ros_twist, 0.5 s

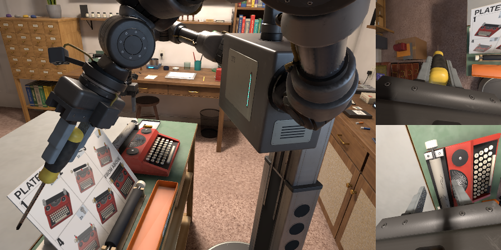R 489 -439 1014, 0 0 -100, -94 34 0, 56. L 564 320 1246, 56 15 -82, -48 -74 -47, 29. Base. Camera 437 704 1472, -19 -88 -44, -98 20 2

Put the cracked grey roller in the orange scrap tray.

right_twist: {linear: {x: 0.014, y: 0.034, z: -0.034}, angular: {x: 0.00, y: 0.00, z: 0.00}}
right_gripper: {position: 0.056}
left_twist: {linear: {x: 0.000, y: 0.000, z: 0.000}, angular: {x: 0.00, y: 0.00, z: 0.00}}
left_gripper: {position: 0.000}
cmd_vel: {linear: {x: 0.000, y: 0.000}, angular: {z: 0.000}}
